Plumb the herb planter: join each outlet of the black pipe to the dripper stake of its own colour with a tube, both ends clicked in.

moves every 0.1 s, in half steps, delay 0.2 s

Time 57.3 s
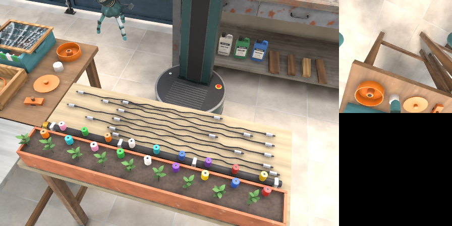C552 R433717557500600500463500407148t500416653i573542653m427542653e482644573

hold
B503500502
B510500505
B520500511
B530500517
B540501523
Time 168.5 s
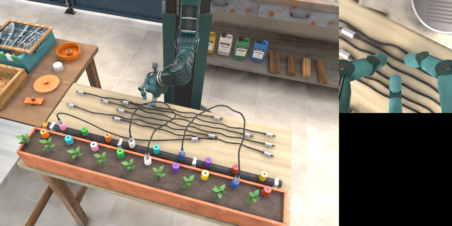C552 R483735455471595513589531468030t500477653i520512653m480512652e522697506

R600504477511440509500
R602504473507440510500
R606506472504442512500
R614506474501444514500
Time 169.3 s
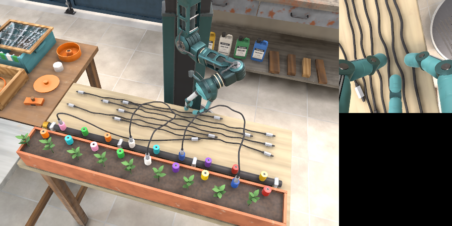C552 R528735444447584485572553545030t500477653i520512653m480512652e522697506

R586518455472486513500
R543518444475502513500
R492510434483516510500
R461502432487522507500
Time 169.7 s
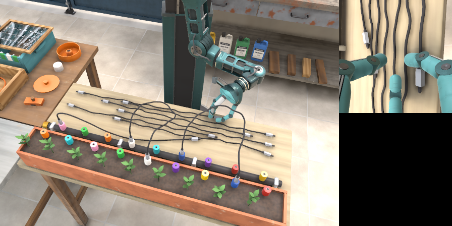C552 R549738435442571460555571544030t500477653i520512653m480512652e535695499

R457500437492516503500
R468500452
R484500475
hold
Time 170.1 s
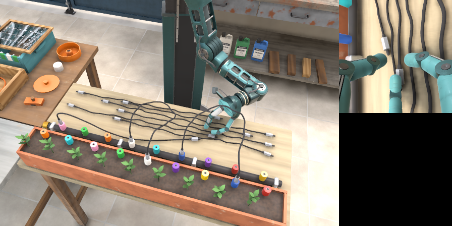C552 R542739421433564462556577532030t500477653i520512653m480512652e543692489

hold
hold
hold
R477500485
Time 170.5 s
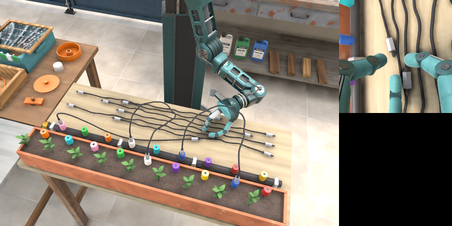C552 R541739419434564462556577532030t500477653i520512653m480512652e543692488

R454502471502500499500
R453512472
R464522481
R479520488
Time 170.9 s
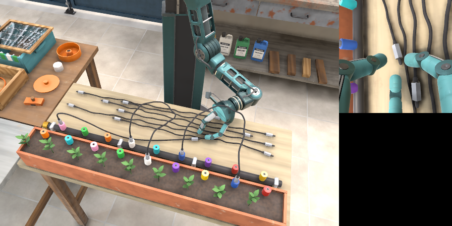C552 R535739415434565463557576532030t500477653i520512653m480512652e540693488

R491512491
R501504487500504500500
R503502480500508500500
R502504476500512500500
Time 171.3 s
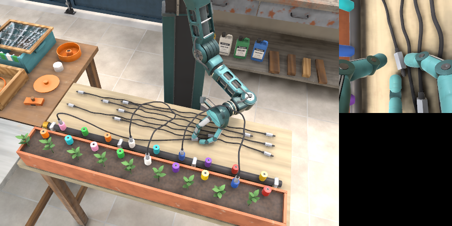C552 R531743413434565463556576532030t500477653i520512652m480512652e539692486

R502504476500512500500
R503504483
hold
hold
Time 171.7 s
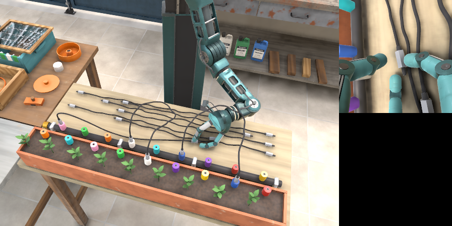C552 R531743409431565468559576528029t500477653i520511652m480512652e545689478

hold
R500500500t500504500i498499501m502499500
R500498500500500500500i497498501m504498500
Rt500502500m503498500
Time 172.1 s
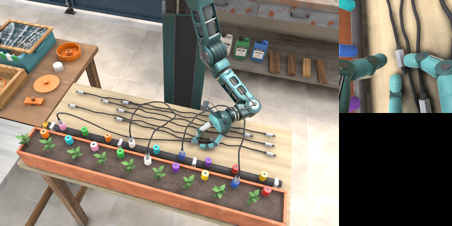C552 R531743408431565469559576528029t500477653i519511652m480512652e545688477

Rt500498500i500500499m500500501
Rt500497500i502501499m498501500
Rt500497500
hold
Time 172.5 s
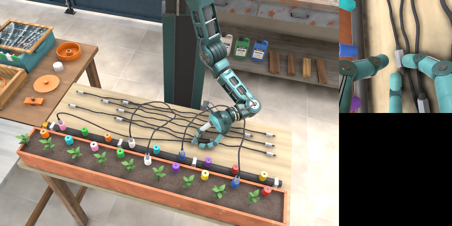C552 R531742408431565469559576528024t500479653i517510652m482510653e545688477

R502498503m499501500
R517492517500496500500
R535484531500490500500
R543480538500488500500
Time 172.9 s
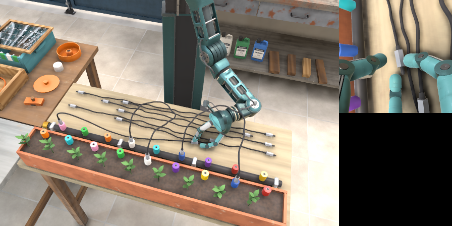C552 R532742409431565468559576528028t500477653i519511652m481511653e545688477

R541480537500490500500
R524488522500494500500
hold
R500500500
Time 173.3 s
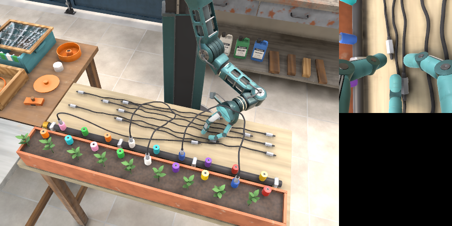C552 R541738416434565463556576532029t500477653i519511652m480511653e544691485

hold
R498500497
R478502479499506498500
R456506463497510500500
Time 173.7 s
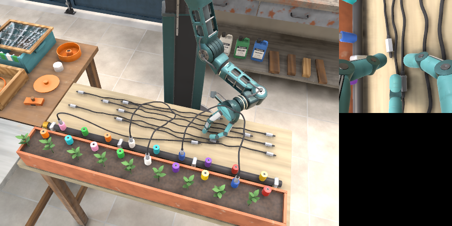C552 R541738416434565463556576533029t500477653i519511652m480511653e544691486

R454516464
R466524477500502500500
R479520488
R490510493
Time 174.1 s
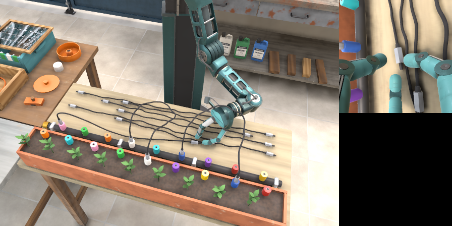C552 R533740410432565465558576529029t500477653i519511652m480511653e543690482

R499504491500504500500
R501504484500510500500
R505504479500512500500i501500501
R505504479500510500500
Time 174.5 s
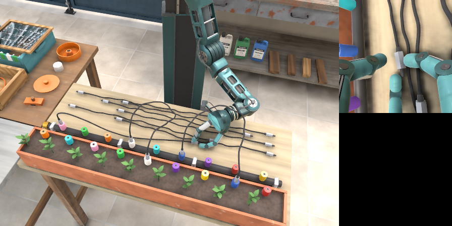C552 R531743408431565467559576528029t500477653i519511652m480511653e543689479

R503504488499506498500
hold
hold
hold
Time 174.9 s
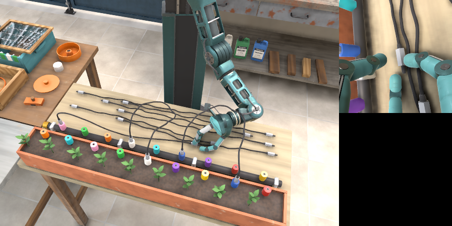C552 R531743406429564472560576524029t500477653i519511652m480511653e549684471

R500500497t500502500i499500500m502499500
R502498499500500500500t500505498i496497498m505497498
Rt500503499i497498499m504498499
R502498503t500499500i500500499m500500499
R517490517500494500500t500497501i503502501m497502501
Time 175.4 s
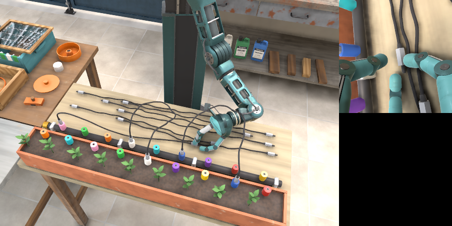C552 R531742405429565472560576524025t500479652i518510652m482510652e549684471

R534484530500490500500t500497501
R543480535500488500500
R542480534500490500500t500499500
R525490521500494500500
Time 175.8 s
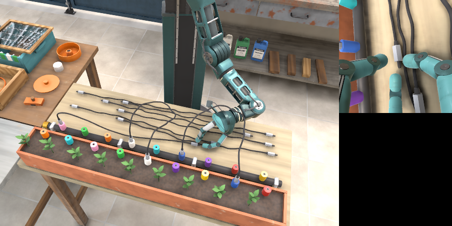C552 R535741408430565469559576526027t500478653i519511652m482511652e548687476

R509498506
hold
hold
R473502480500512500500
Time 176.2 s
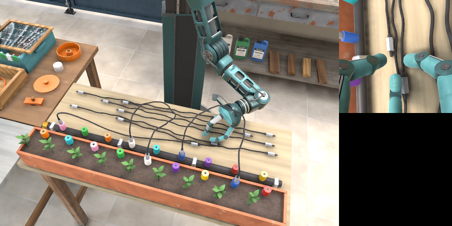C552 R541738413432565465558576529028t500477653i519511652m481511652e547689481

R451504459502524499500
R451514464502518499500
R463524480500506500500
R477520492
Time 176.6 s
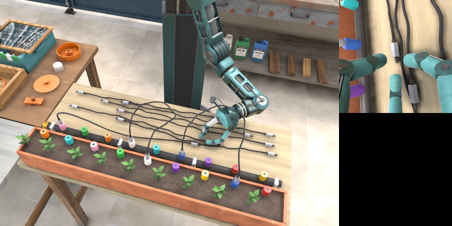C552 R536739409429565472560576524028t500477653i519511652m481511652e549686475

R488510497
R493504490500496500500
R496504481500490500500
R496504478500488500500
